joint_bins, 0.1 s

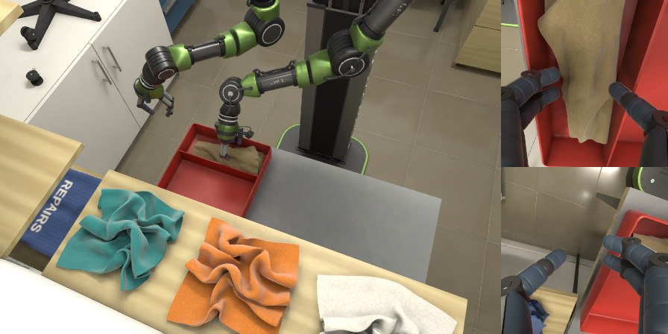R joints 39 -7 108 -20 -66 -149, 371 -499 166, 0 0 -100, -38 93 0, 40, tips 0 -29 145, 12 28 146, -12 28 146. L joints -63 22 58 -39 -65 -104, 381 -232 84, 0 0 -100, 100 0 0, 53, tips 0 36 145, 12 -34 146, -12 -35 146. Torso joints 796. Base. Camera 951 163 1183, -42 -24 -88, -38 92 -8

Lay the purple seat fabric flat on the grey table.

128 128 128 128 128 128 81 128 128 128 128 128 128 128 128 128 128 127 135 129 123 124 114 128 128 128 128 127 128 128 128 128 128 128 128 128
